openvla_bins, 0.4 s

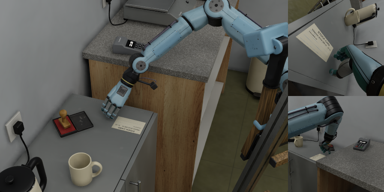R -127 64 1657, -38 57 73, -36 63 -69, 44, tips 15 17 124, 21 76 126, 5 76 125, -12 77 122, -27 79 110. Camera 1103, 1 -79 -61

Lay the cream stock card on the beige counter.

133 140 135 128 128 128 118 128 128 128 128 128 128 128 128 128 128 128 128 128 128 128
